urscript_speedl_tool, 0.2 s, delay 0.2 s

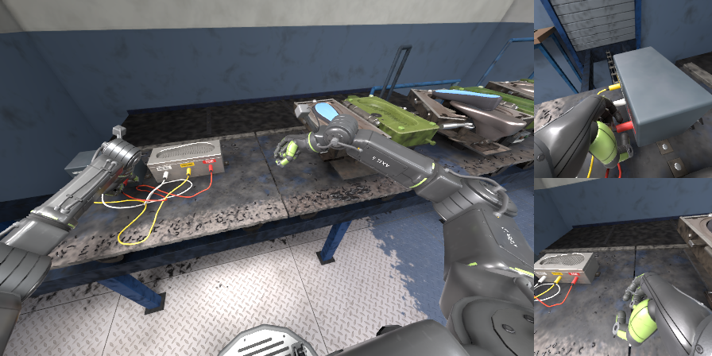R 25 350 464, -66 74 -13, -9 9 99, 9, tips 17 30 106, 18 65 108, 6 43 74, -10 40 66, -21 40 59. L -501 441 452, -9 89 45, 94 -7 32, 10, tips 17 -29 106, 17 -65 107, 6 -44 71, -10 -41 62, -22 -39 56. Base. Camera 473, 0 68 74, 100 1 0

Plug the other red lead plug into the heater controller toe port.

speedl(in_tool([0.000, 0.000, 0.000, 0.00, 0.00, 0.00]), a=5) # right
rq_move(230) # right
set_thumb([0.000, 0.000, 0.000]) # right
set_index([0.000, 0.000, 0.000]) # right
set_middle([0.000, 0.000, 0.000]) # right
set_ring([0.000, 0.000, 0.000]) # right
set_little([0.000, 0.000, 0.000]) # right
speedl(in_tool([-0.010, 0.003, 0.000, 0.00, 0.00, 0.00]), a=5) # left
rq_move(229) # left
set_thumb([0.000, 0.000, 0.000]) # left
set_index([0.000, 0.000, 0.000]) # left
set_middle([0.000, 0.000, 0.000]) # left
set_ring([0.000, 0.000, 0.008]) # left
set_little([0.000, -0.001, 0.006]) # left
set_base([0.000, 0.000, 0.00])
